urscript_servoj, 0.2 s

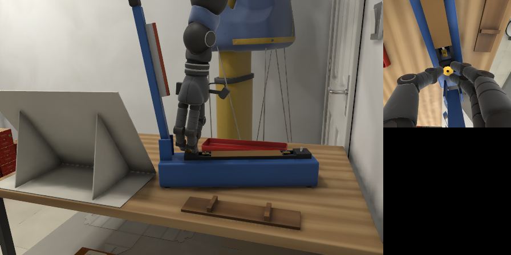R joints 23 104 -73 85 -48 13 154, 256 -1003 111, -12 -4 -99, 26 -96 1, 13, tips 0 -19 176, 15 16 178, -15 16 178. Torso joints 908. Base. Camera 694 -1597 356, -57 78 -27, 81 58 -4
servoj([0.4091, 1.8160, -1.2740, 1.4771, -0.8430, 0.2297, 2.6842])
rq_move(233)
set_thumb([0.000, -0.019, 0.176])
set_index([0.015, 0.016, 0.178])
set_middle([-0.015, 0.016, 0.178])
set_torso([0.908])
set_base([0.000, 0.000, 0.0000])

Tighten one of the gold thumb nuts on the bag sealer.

servoj([0.4207, 1.8102, -1.2760, 1.4649, -0.8606, 0.2419, 2.7685])
rq_move(235)
set_thumb([0.000, -0.020, 0.176])
set_index([0.015, 0.017, 0.178])
set_middle([-0.015, 0.017, 0.178])
set_base([0.000, 0.000, 0.0002])
